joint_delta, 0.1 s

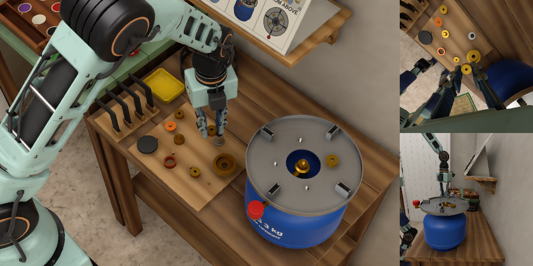R joints 15 36 20 109 -19 38 -47, 498 10 183, 1 0 -100, 90 -43 1, 24. Torso joints 391. Camera -5 -518 1214, 38 43 -82, 73 -68 -2

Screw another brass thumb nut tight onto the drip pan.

R603464577495481563261476
